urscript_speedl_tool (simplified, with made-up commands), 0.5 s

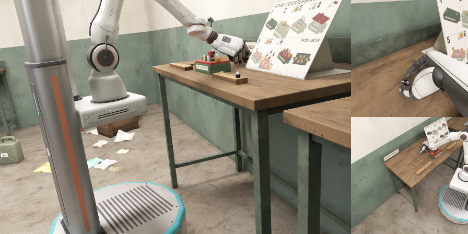R 309 182 1528, 33 79 52, 84 0 -54, 12, tips 31 40 178, 31 90 178, 8 57 91, -14 53 84, -31 54 77. Base. Camera 1058, -3 28 96, 99 11 0

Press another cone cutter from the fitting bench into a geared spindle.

speedl(in_tool([0.000, 0.000, 0.000, 0.00, 0.00, 0.00]), a=5)
rq_move(255)
set_thumb([-0.004, 0.009, 0.000])
set_index([0.000, -0.013, 0.000])
set_middle([0.000, 0.000, 0.000])
set_ring([0.000, 0.000, 0.000])
set_little([0.000, 0.000, 0.000])
set_base([0.000, 0.000, 0.000])
